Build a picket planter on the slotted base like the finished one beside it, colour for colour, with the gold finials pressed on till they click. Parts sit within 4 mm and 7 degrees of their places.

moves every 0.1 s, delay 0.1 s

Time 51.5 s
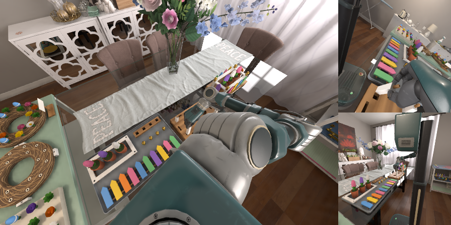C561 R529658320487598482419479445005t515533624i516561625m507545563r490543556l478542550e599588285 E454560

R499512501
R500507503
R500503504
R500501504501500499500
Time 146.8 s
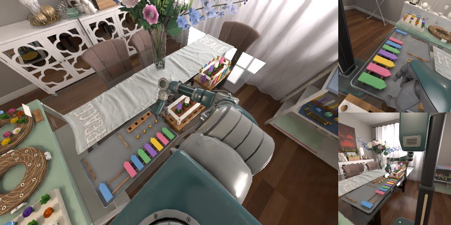C561 R488665332525593475428500430022t515521624i515573626m506543574r490540566l479539559e559606321 E454560

R500521478496500496500
R504519485497500497500
R504515490
R502508496499500499500
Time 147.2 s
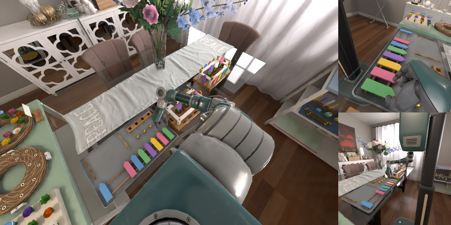C561 R489673325529591470429500430022t515521624i515573626m506543574r490540566l479539559e557610319 E454560

R501502498
hold
hold
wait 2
R500500501
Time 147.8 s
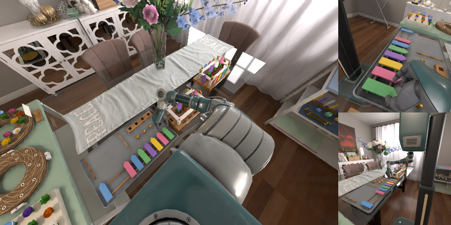C561 R489673325530591470429500430022t515521624i515573626m506543574r490540566l479539559e557610318 E454560

hold
hold
hold
R499510499
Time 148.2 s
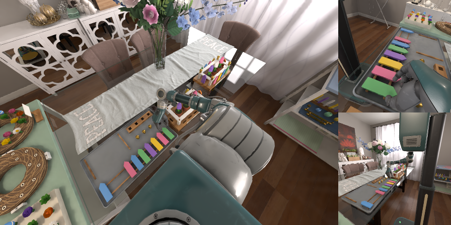C561 R489673325530591470429500430022t515521624i515573626m506543574r490540566l479539559e557610319 E454560

R499520498
R499522498500500501500
R500517498
R500509498
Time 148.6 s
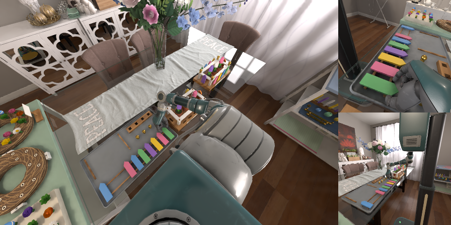C561 R489681325529591469429499430022t515521624i515573626m506543574r490540566l479539559e554613317 E454560

hold
R501500499
hold
Rt500503500i500496500
Rt500505500i500493500
hold
